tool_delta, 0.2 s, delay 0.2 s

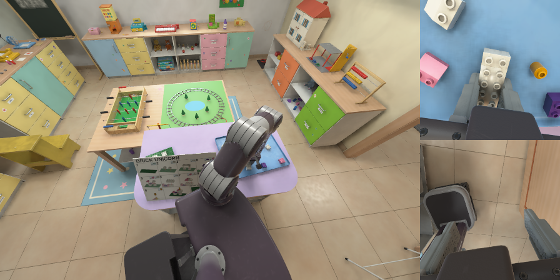R 527 642 -302, 0 100 0, 42 0 -91, 94. L 257 871 402, -1 100 -1, 100 1 2, 31. Base. Head 65 56. Camera 1673, 0 83 56, 100 0 0

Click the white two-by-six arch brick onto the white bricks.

R500500500500500500500 L500500490500500501490 B500500500
